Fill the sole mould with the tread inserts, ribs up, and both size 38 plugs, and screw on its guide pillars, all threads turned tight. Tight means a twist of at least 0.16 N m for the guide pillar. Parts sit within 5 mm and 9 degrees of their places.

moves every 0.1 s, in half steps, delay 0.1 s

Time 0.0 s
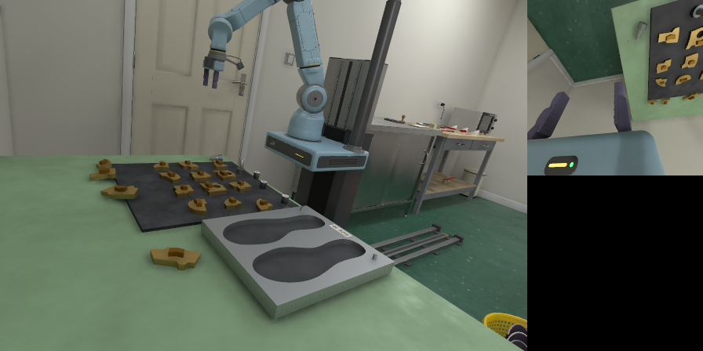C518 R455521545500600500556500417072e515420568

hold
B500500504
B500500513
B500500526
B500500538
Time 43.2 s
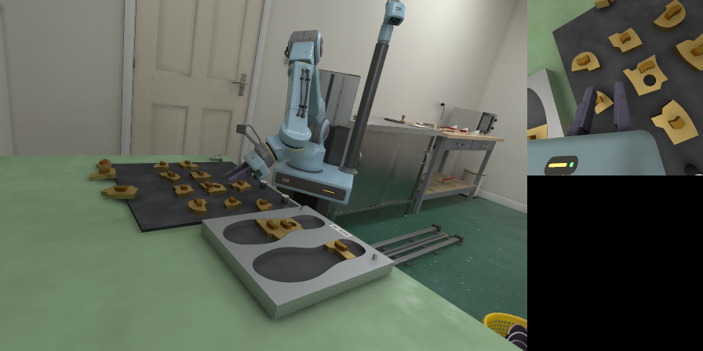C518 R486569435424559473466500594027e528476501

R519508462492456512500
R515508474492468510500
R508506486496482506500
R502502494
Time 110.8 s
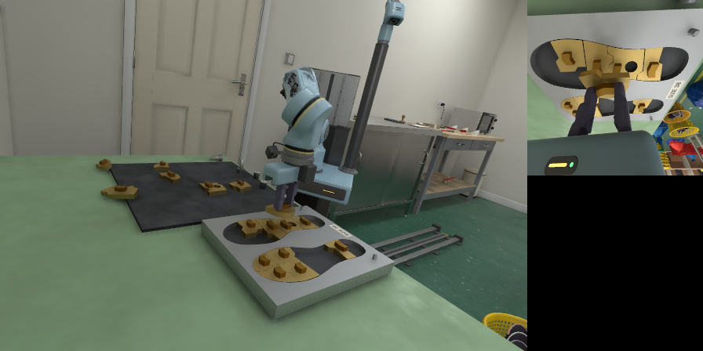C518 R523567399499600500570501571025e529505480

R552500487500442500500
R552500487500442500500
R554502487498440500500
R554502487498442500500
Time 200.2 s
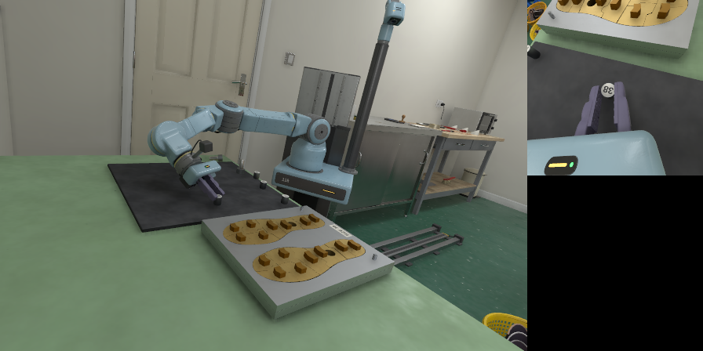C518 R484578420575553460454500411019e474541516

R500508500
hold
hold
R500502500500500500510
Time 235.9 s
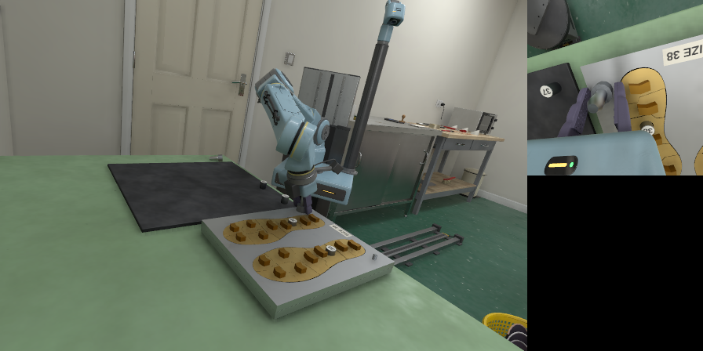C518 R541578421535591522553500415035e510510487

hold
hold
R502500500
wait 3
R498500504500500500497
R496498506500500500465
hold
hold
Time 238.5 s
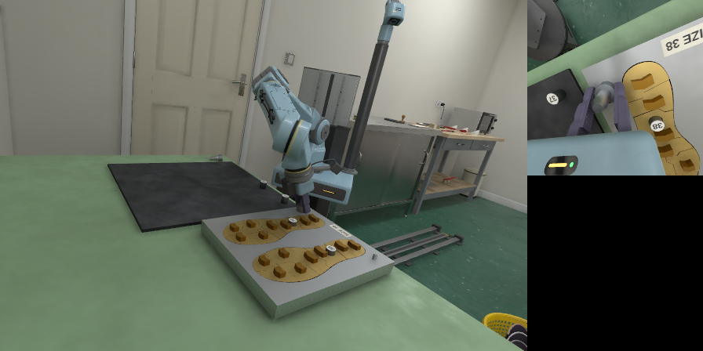C518 R540578422538591517540500409026e507509490

R500500498500506500500
R500500498500514500500
R500500498500516500500
R500500498500516500500
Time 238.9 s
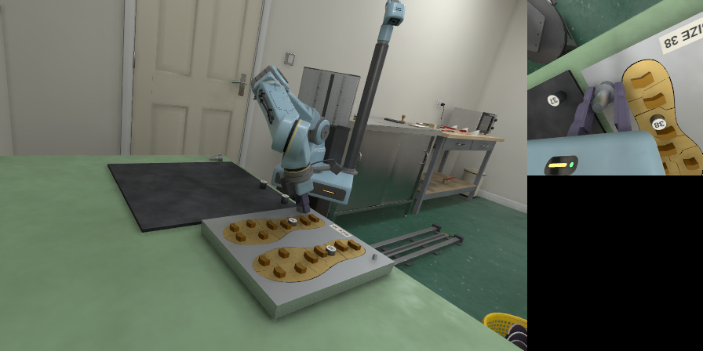C518 R540578422538591515536500407026e506508491

hold
hold
hold
R500500498500508500500
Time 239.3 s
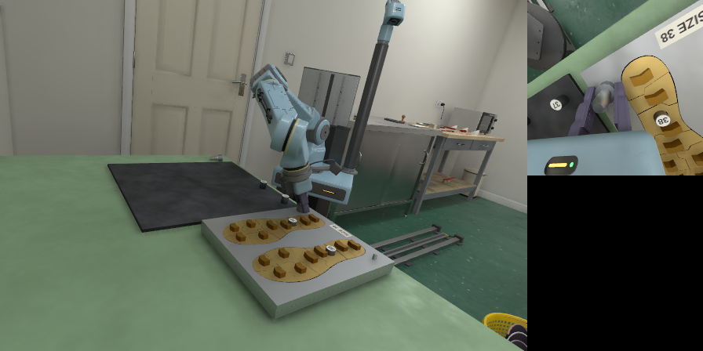C518 R539578422539591512529501404025e505507492

R500500498500514500500
R500500498500518500500
R500500498500516500500
R500500498500510500500
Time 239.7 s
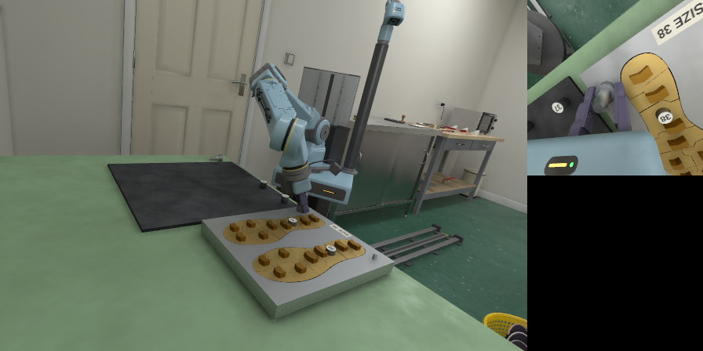C518 R539578422540591509521501402025e504506493

hold
hold
R500498498500502500510
hold
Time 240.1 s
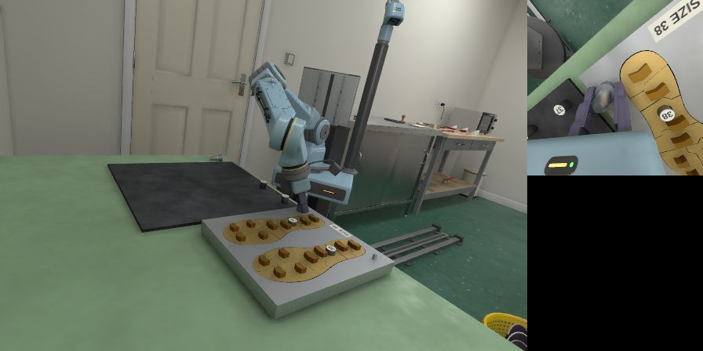C518 R539578422540591508518501402025e504506493

hold
hold
hold
hold
R500496498
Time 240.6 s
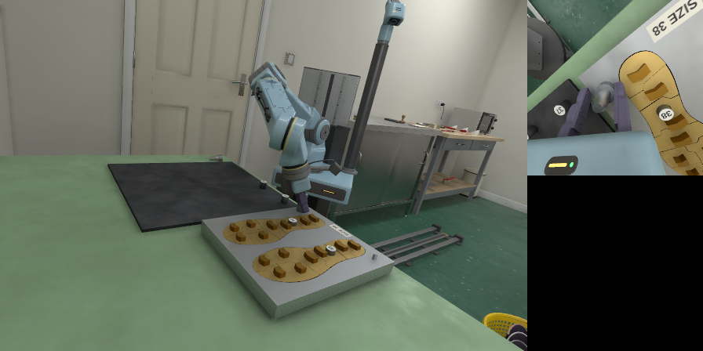C518 R539578421540591507517501401035e504506493

R500476496
R500452500
R492434516500500498500
R479430533500500494491e481462542
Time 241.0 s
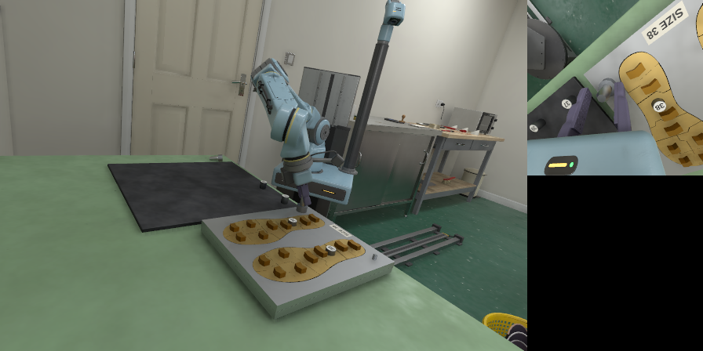C518 R539571421540591507517500401035e505503494

R460448557500500490500e458468559
R448470575502500486500e444476573
R442484584502498484500e440482578
R442490586502498484500e444488581
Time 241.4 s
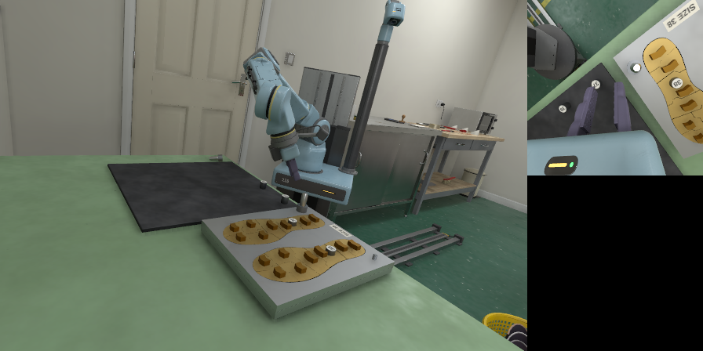C518 R530561435548588508517500401026e497496506

R442492586502498486500e448492579
R442494586502498486500
R442496584504500484500
R442500586504500484500
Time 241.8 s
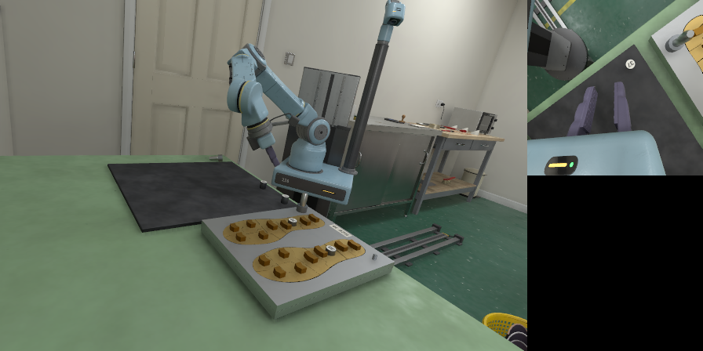C518 R517559454557582510518500402026e486493524

R442500586502498486500e462508577
R440500584502498486500
R438502584504498484500
R440504584504498486500
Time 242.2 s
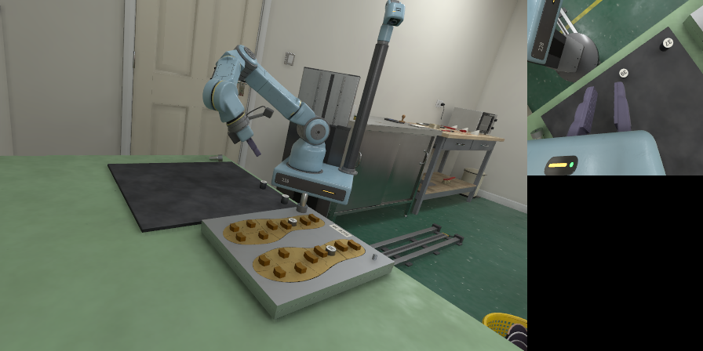C518 R504559472566574512518500402026e478494541

R440504582502500486500e478514567
R440506582502500486500e478518565
R438508582502498486500e480520560
R440510582504498486500e485520554
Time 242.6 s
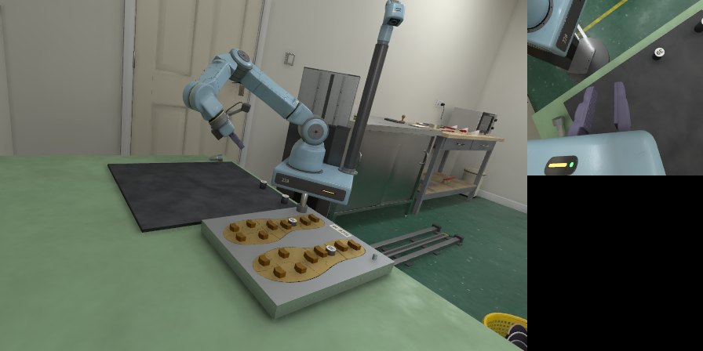C518 R491560490573566513519499402026e473497556

R438512584504500486500e487522552
R440514580502500486500e487524546
R438518580502498486500e487526540
R440524578504498486500e487530534
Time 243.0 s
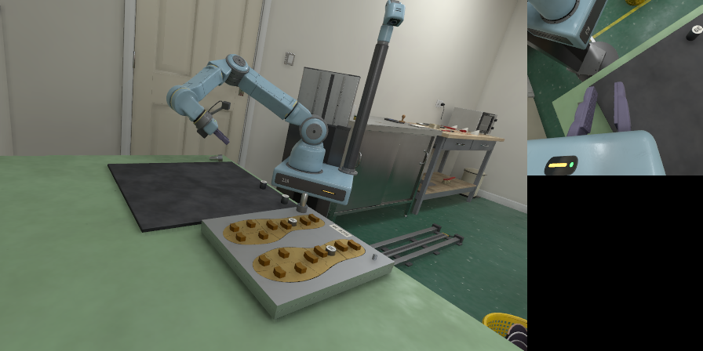C518 R477563509580558515519499402026e470501567

R444538575504498488500e485536528
R448548565502500488500e483542520
R469550537e486538508
R490548514e488534502
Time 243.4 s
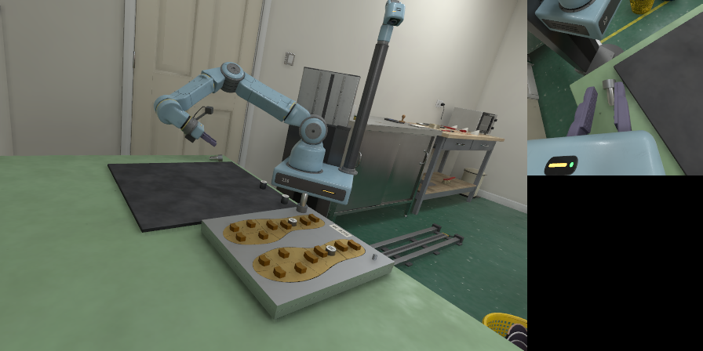C518 R466571524585550516519499402026e466509574

R500528500
hold
hold
hold
R500500500
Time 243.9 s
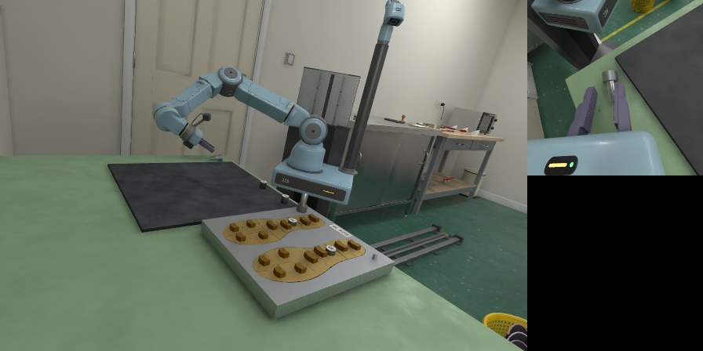C518 R465576524585550516519500402026e465514574

R502510502
R506526502
R508534502500502500500
R504530502
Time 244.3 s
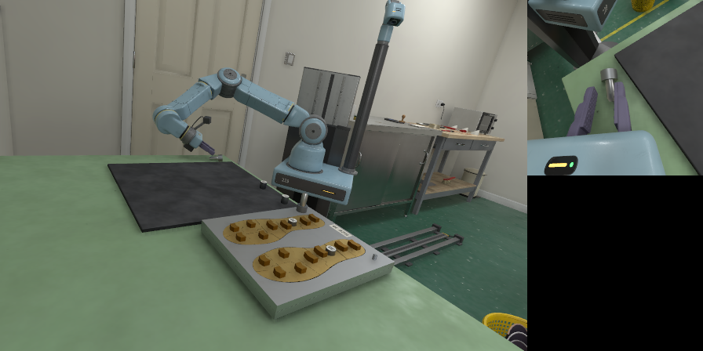C518 R466579524585550517519500402026e464515574

R500522502
R500512502
R500506502
hold
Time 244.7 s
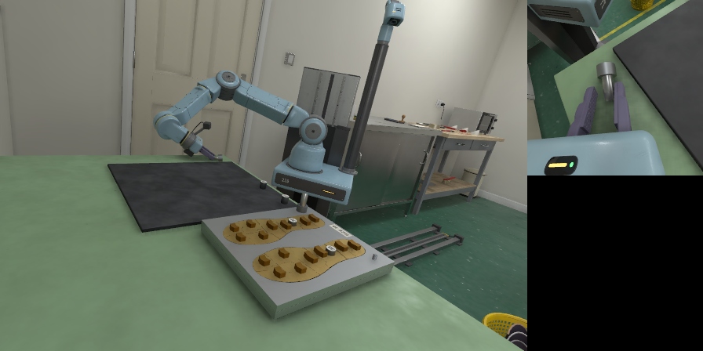C518 R466584525585550516518500402026e464518574

hold
R500500500502500500474
hold
hold
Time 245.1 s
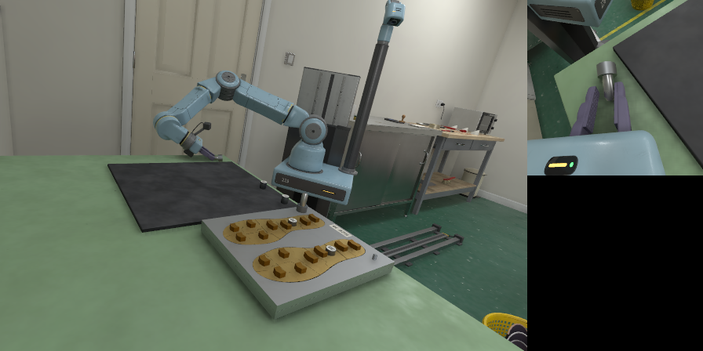C518 R466584525585550516518500402019e463518574

hold
hold
hold
R500486500e502496506
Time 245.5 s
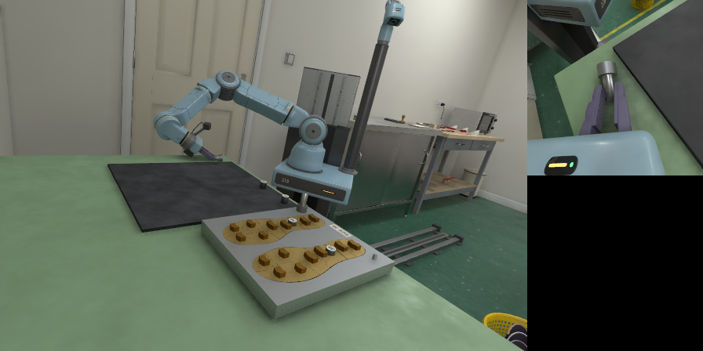C518 R466584525585550516518501402015e463518574

R504468498498498502500
R516444490496486510500
R529428479493474522500
R535436465491464530500e531420473
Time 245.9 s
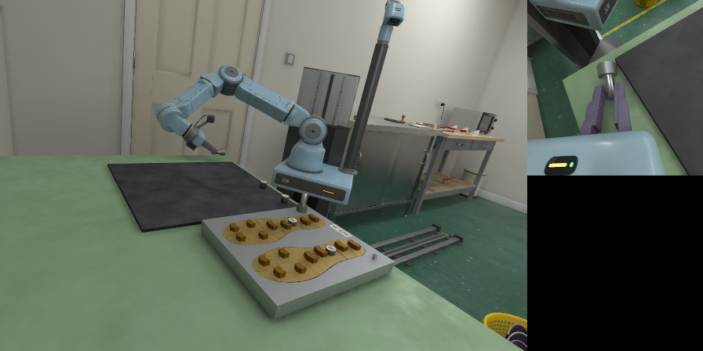C518 R469575524581555521525499403015e465512574

R537456455487460534500e529434467
R534470441483458534500e527446459
R532476431479458533500e525454455
R530482421477458531500e521464451
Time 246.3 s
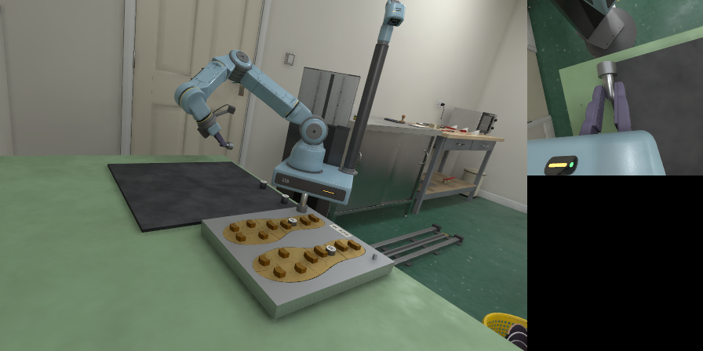C518 R476566513556576535553499415015e472497567

R532484411475458529500e519474446
R533488401473458527500e518482442
R533492399471460523500e518488440
R535492397471464519500e516494442
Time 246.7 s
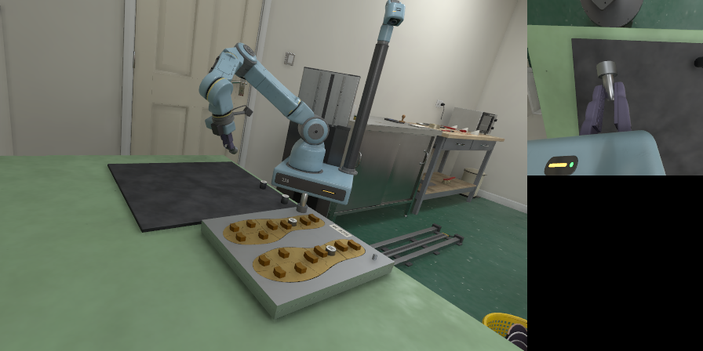C518 R483563493527591532578499437015e476491555

R539494395472466517500e514500440
R541496395472468515500e512506440
R543496397474470513500e512510440
R547496397474470509500
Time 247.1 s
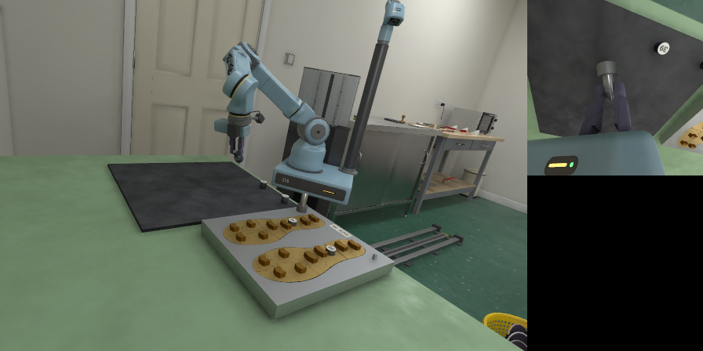C518 R492562470508598516591499460015e479491542

R549498399474472507500
R551500401474472505500
R555500401474472505500e516524438
R559500404476474503500e516528440
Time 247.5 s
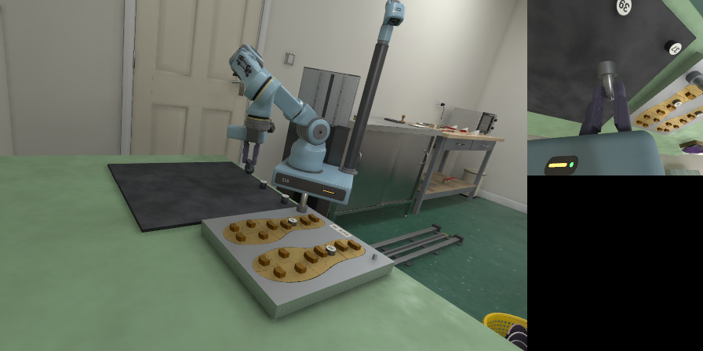C518 R503562448501600498598498482015e483493528

R561502406476476501500e520526440
R562502408476476501500e522526441
R566502410476476499500e524530441
R570502412476476499500e526532443
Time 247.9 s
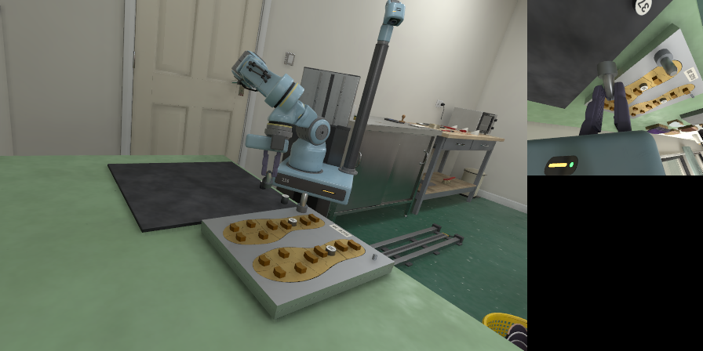C518 R517562428502598480600498501015e488499515

R572502414476476497500e528534443
R572502416478476495500e530536443
R574504420478476495500e532540443
R578506422478478495500e533542445
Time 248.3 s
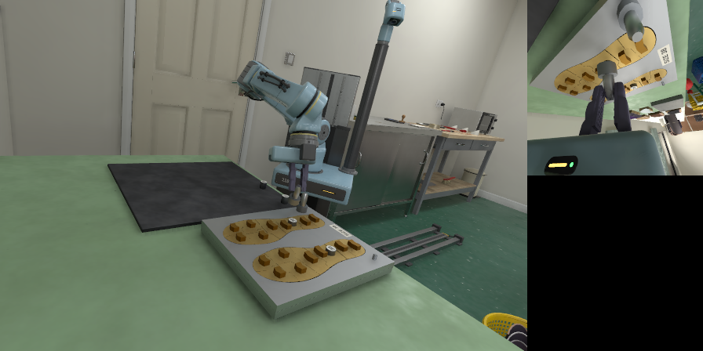C518 R532562411508594467598498518015e494506502

R582506422478476493500e537542447
R584506426478476491500e541544447
R586506430478478491500e543548449
R588508432480478491500e547552449
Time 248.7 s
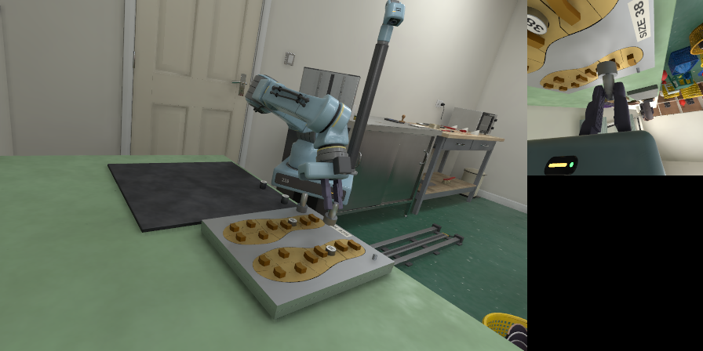C518 R552563393522586453592498539015e503515490

R584510436482478490500
R569512450484482492500
R547512469488488494500
R520508485494494496500
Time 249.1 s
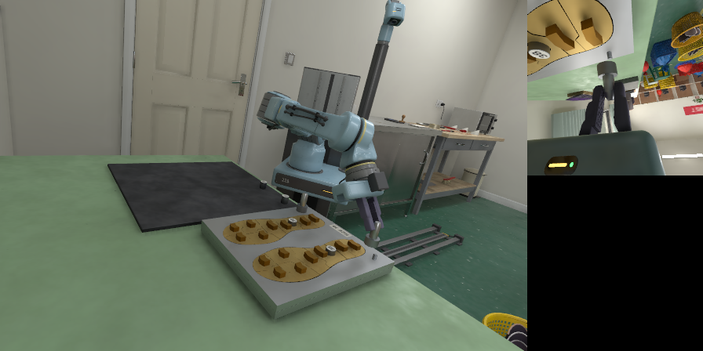C518 R570564381534578447585498553015e513525480

hold
R498500500
hold
hold
R500504500500500502500
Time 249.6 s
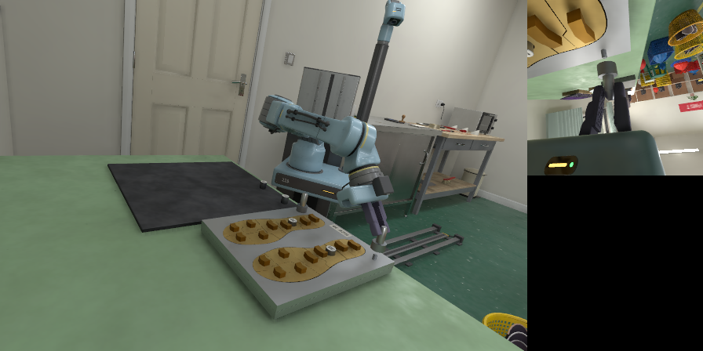C518 R571565379536577447584498554015e515527479

R500508500500500504500
R500510500500500504500
R500510500
R500510500
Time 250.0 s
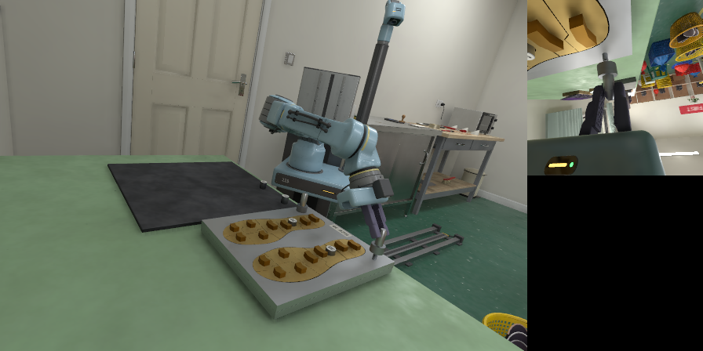C518 R571567379534577447584500554015e516527479

R500510500
R500510500
R500510500
R500510500
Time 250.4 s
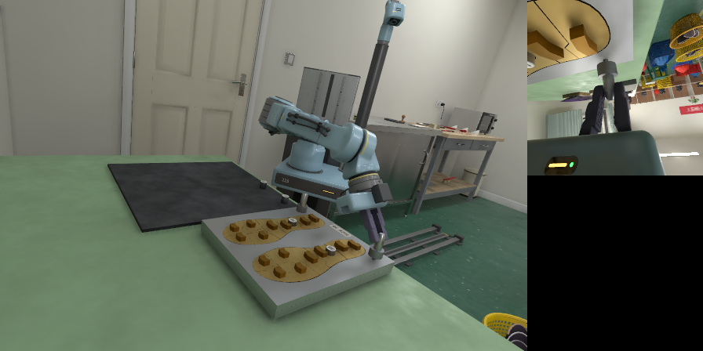C518 R571569379534577447584500554015e515528479

R500508500
R500506500
hold
hold
R500500500500500500500
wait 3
R500500500500500500510
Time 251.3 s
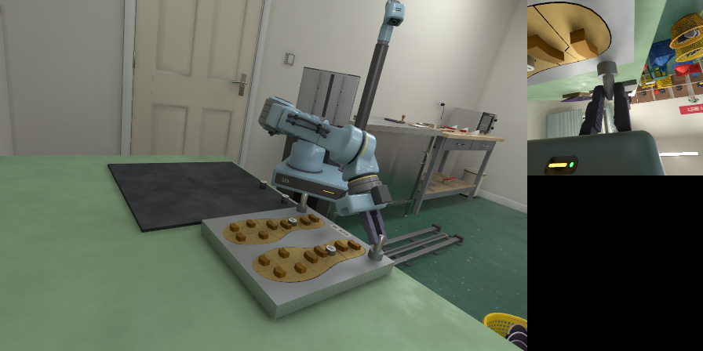C518 R571570379534577446584500554015e515528479

R500500500500500500504
R498504500
R494512500
R496516496
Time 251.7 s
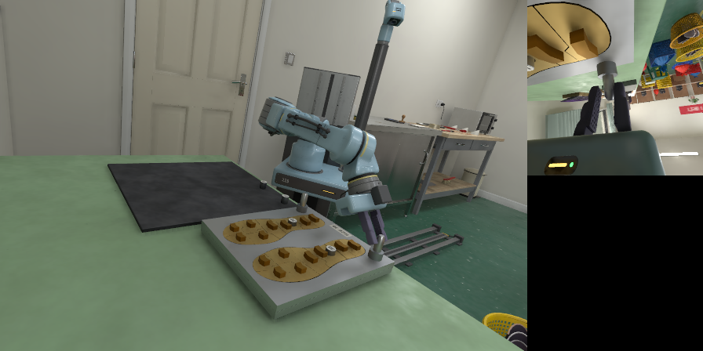C518 R571570379534577446584500554019e515528479

R504514482502500500500
R513510470
R515506464
R517504470
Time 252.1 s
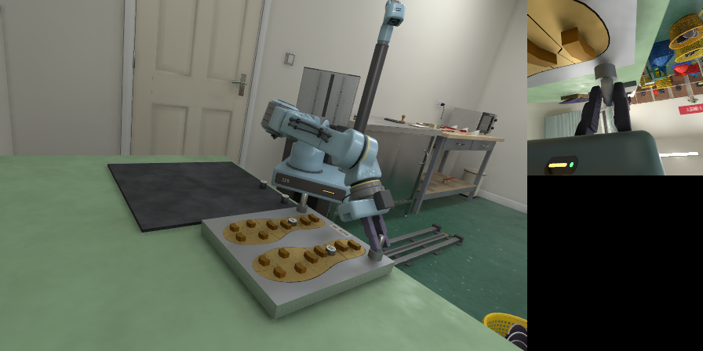C518 R573572377535577447584499554019e519530477

R518502488
R516500510
R503498524
R489498532
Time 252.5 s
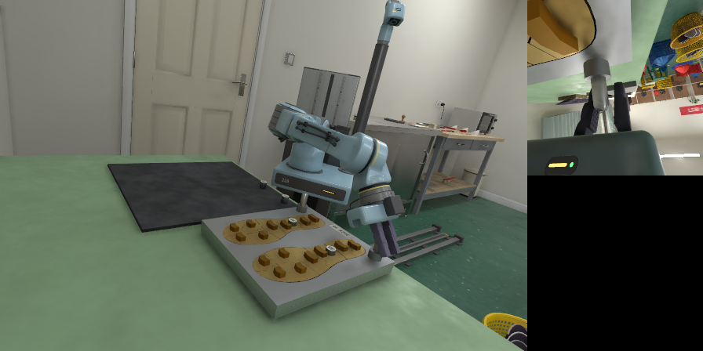C518 R576572374534577447584500554021e523531475

R483498536e457494521
R483498530
R482500512
R486500492
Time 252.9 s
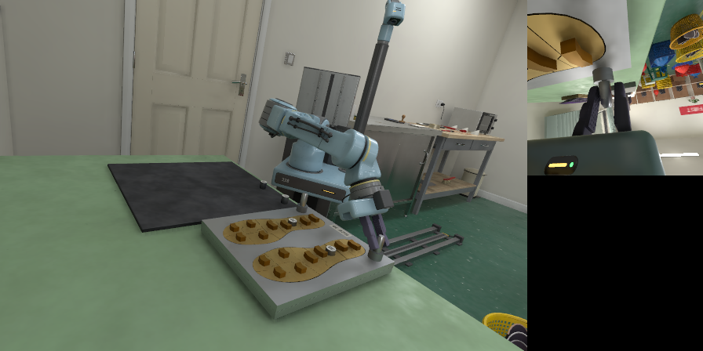C518 R572572380534577447584500554021e515529478

R501500476
R513500468
R515502464
R517502472
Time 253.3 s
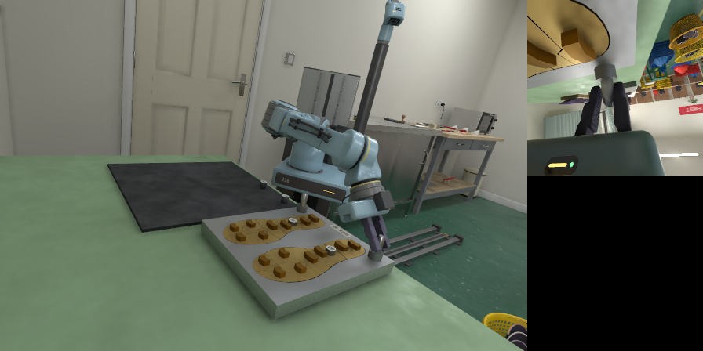C518 R573572377535577447584499555019e519530476

R518502490
R516500510
R501498524
R489498532
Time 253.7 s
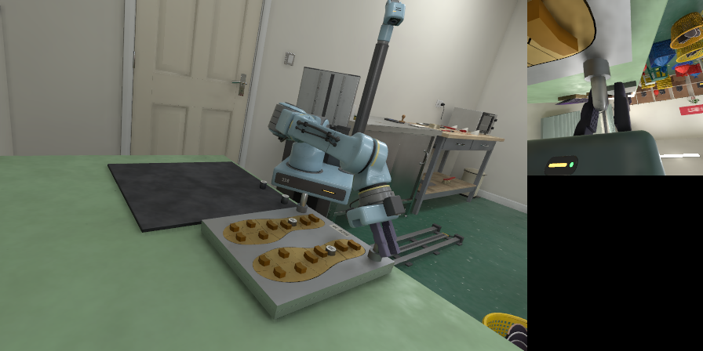C518 R576572374534577447584500554021e523530475

R485498536e457496523
R483498530
R482498512
R486498492
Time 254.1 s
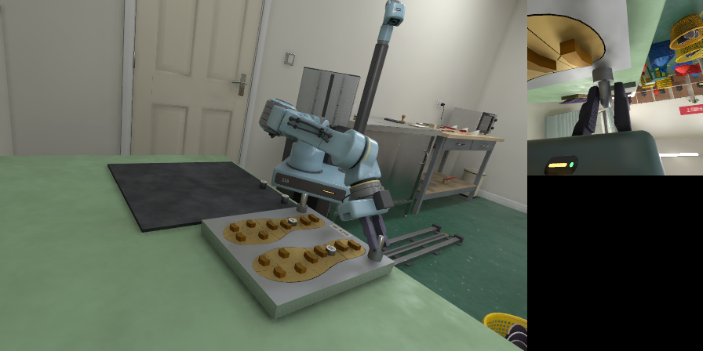C518 R572572380534577447584500554021e515529478

R501500478
R513502470
R515502464
R517502470
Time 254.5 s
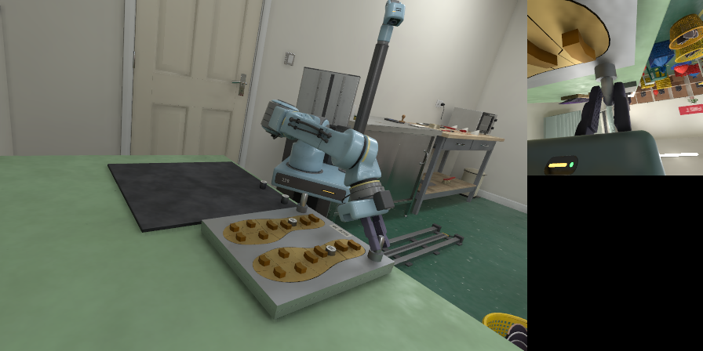C518 R573572377535577447584499554019e519530477

R518502490
R516500510
R501498524
R489498532
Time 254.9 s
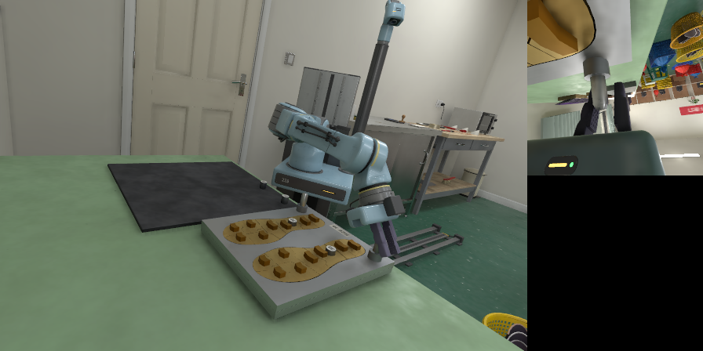C518 R576572374534577447584500554021e523530475

R485498536
R487500532e463496519
R493500522
hold
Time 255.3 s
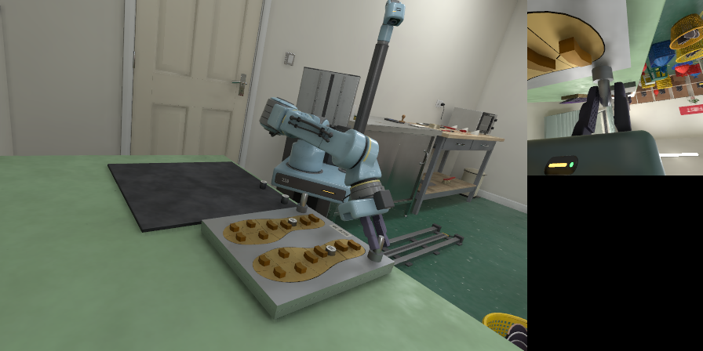C518 R573572380534577446584500554022e516529478

hold
hold
R496502498
R488504490
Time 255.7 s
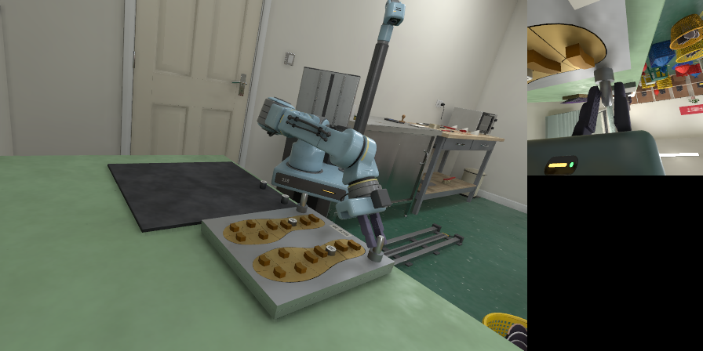C518 R572572381534577446584500554021e515529479

R497504480
R511502472
R515502466
R517502468
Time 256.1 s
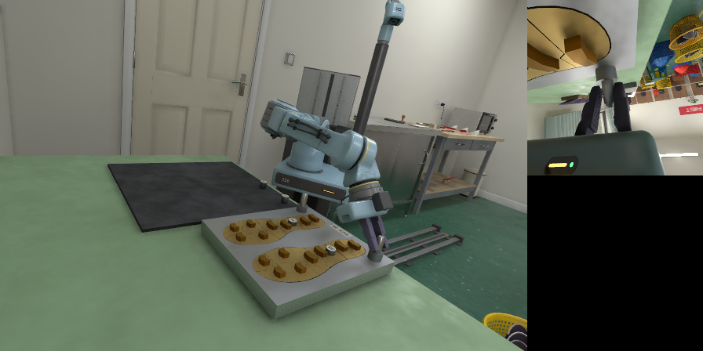C518 R573573377535577447584499554019e518530477

R518502484
R518500502
R507498520
R491498530
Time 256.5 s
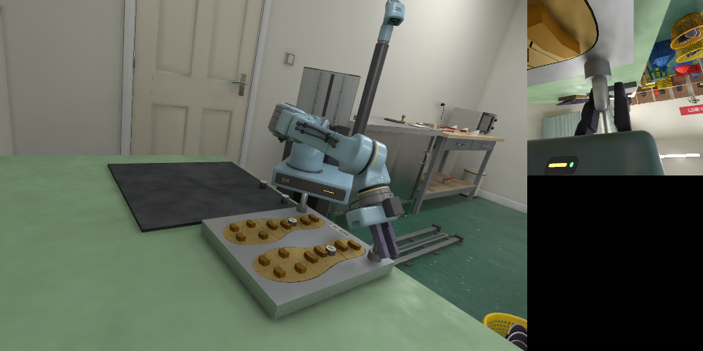C518 R576573374534577447584500554021e523531474

R485498536e457494523
R483498534
R482498518
R482498498
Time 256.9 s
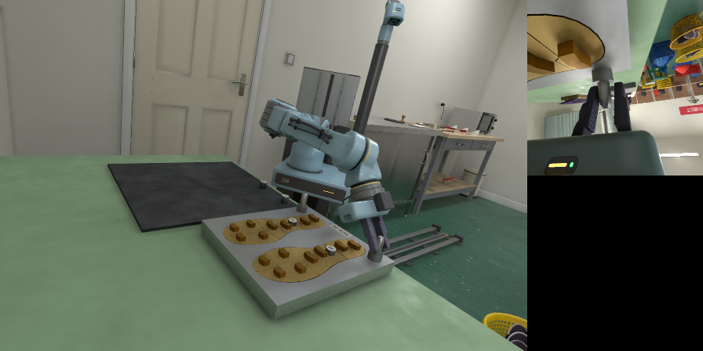C518 R573573380534577447584500554021e516529478

R496500482
R511502472
R515502464
R517502468
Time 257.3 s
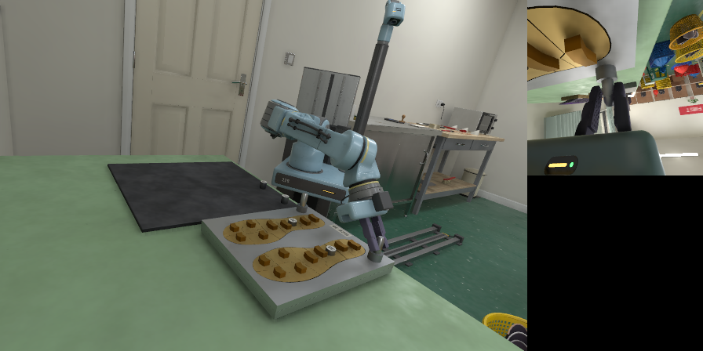C518 R573573377535577447584499554019e518530477

R518502484
R518500504
R507498522
R491498530
